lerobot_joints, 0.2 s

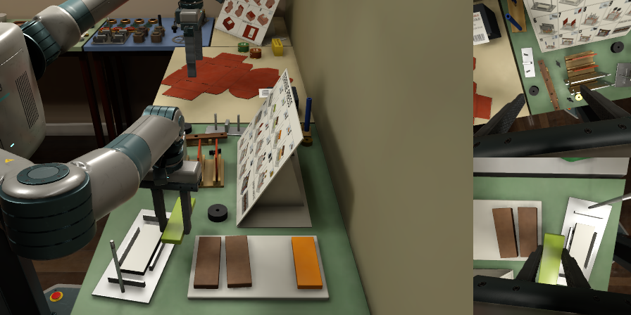R joints 97 37 -102 122 -90 81 -1, 504 -146 98, 1 -1 -100, -100 8 -1, 44. L joints 121 62 -101 116 110 -98 55, 492 348 291, 0 0 -100, 0 -100 0, 128. Torso joints 723. Base. Camera 694 -874 758, -6 84 -54, 100 6 -1
{"right_j1.pos": 96.9, "right_j2.pos": 37.0, "right_j3.pos": -102.1, "right_j4.pos": 121.5, "right_j5.pos": -90.3, "right_j6.pos": 80.5, "right_j7.pos": -1.3, "right_grip.pos": 34, "left_j1.pos": 120.7, "left_j2.pos": 61.7, "left_j3.pos": -100.6, "left_j4.pos": 116.5, "left_j5.pos": 110.3, "left_j6.pos": -98.3, "left_j7.pos": 55.0, "left_grip.pos": 100, "t1.pos": 723.0, "forward.pos": 0.0, "left.pos": 0.0, "turn_left.pos": 0.0}

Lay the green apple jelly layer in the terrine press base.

{"right_j1.pos": 96.1, "right_j2.pos": 36.8, "right_j3.pos": -103.0, "right_j4.pos": 131.7, "right_j5.pos": -92.8, "right_j6.pos": 79.9, "right_j7.pos": 11.5, "right_grip.pos": 33, "left_j1.pos": 120.7, "left_j2.pos": 61.7, "left_j3.pos": -100.6, "left_j4.pos": 116.5, "left_j5.pos": 110.3, "left_j6.pos": -98.3, "left_j7.pos": 54.9, "left_grip.pos": 100, "t1.pos": 722.8, "forward.pos": -0.1, "left.pos": 0.0, "turn_left.pos": 0.0}
